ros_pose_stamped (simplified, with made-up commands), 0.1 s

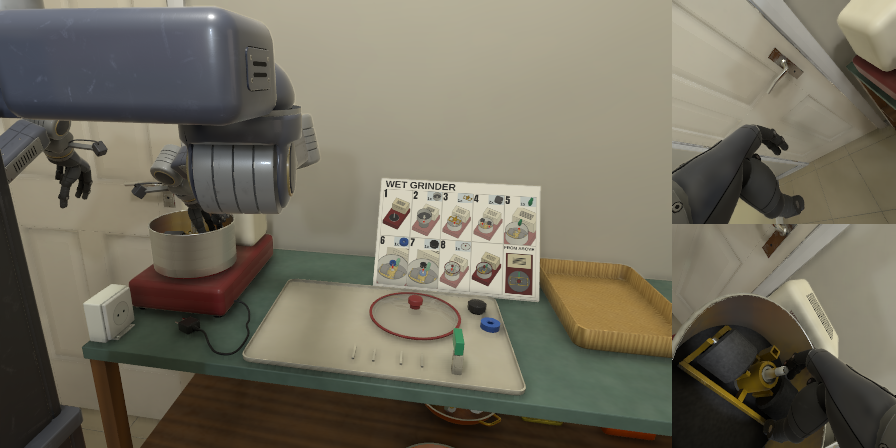R 581 85 153, 5 -26 -97, 98 18 0, 67, tips 15 6 124, 24 88 126, 6 88 126, -10 41 65, -21 39 59. L 563 444 238, -5 27 -96, -98 -21 0, 67, tips 15 -6 125, 24 -88 126, 7 -88 126, -10 -40 66, -21 -39 60. Base. Camera -369 -390 542, 93 16 -32, 17 -98 1
right_pose: {position: {x: 0.5809, y: 0.0854, z: 0.1530}, orientation: {x: 0.636, y: 0.761, z: -0.084, w: 0.101}}
right_gripper: {position: 0.0674}
right_thumb: {thumb_x: 0.0151, thumb_y: 0.0056, thumb_z: 0.1243}
right_index: {index_x: 0.0237, index_y: 0.0880, index_z: 0.1255}
right_middle: {middle_x: 0.0064, middle_y: 0.0880, middle_z: 0.1256}
right_ring: {ring_x: -0.0102, ring_y: 0.0409, ring_z: 0.0645}
right_little: {little_x: -0.0215, little_y: 0.0393, little_z: 0.0589}
left_pose: {position: {x: 0.5634, y: 0.4438, z: 0.2383}, orientation: {x: -0.770, y: 0.623, z: 0.106, w: 0.088}}
left_gripper: {position: 0.0675}
left_thumb: {thumb_x: 0.0151, thumb_y: -0.0056, thumb_z: 0.1245}
left_index: {index_x: 0.0240, index_y: -0.0876, index_z: 0.1257}
left_middle: {middle_x: 0.0067, middle_y: -0.0884, middle_z: 0.1258}
left_ring: {ring_x: -0.0097, ring_y: -0.0403, ring_z: 0.0661}
left_little: {little_x: -0.0214, little_y: -0.0389, little_z: 0.0598}
base: {forward: 0.0000, left: 0.0000, turn_left: 0.000}

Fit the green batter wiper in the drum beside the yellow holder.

right_pose: {position: {x: 0.5802, y: 0.0845, z: 0.1844}, orientation: {x: 0.632, y: 0.764, z: -0.084, w: 0.101}}
right_gripper: {position: 0.0676}
right_thumb: {thumb_x: 0.0146, thumb_y: 0.0058, thumb_z: 0.1244}
right_index: {index_x: 0.0237, index_y: 0.0878, index_z: 0.1256}
right_middle: {middle_x: 0.0064, middle_y: 0.0886, middle_z: 0.1256}
right_ring: {ring_x: -0.0103, ring_y: 0.0410, ring_z: 0.0653}
right_little: {little_x: -0.0214, little_y: 0.0394, little_z: 0.0585}
left_pose: {position: {x: 0.5633, y: 0.4438, z: 0.2385}, orientation: {x: -0.770, y: 0.623, z: 0.107, w: 0.089}}
left_gripper: {position: 0.0678}
left_thumb: {thumb_x: 0.0148, thumb_y: -0.0052, thumb_z: 0.1246}
left_index: {index_x: 0.0241, index_y: -0.0874, index_z: 0.1258}
left_middle: {middle_x: 0.0067, middle_y: -0.0882, middle_z: 0.1258}
left_ring: {ring_x: -0.0097, ring_y: -0.0404, ring_z: 0.0656}
left_little: {little_x: -0.0216, little_y: -0.0388, little_z: 0.0595}
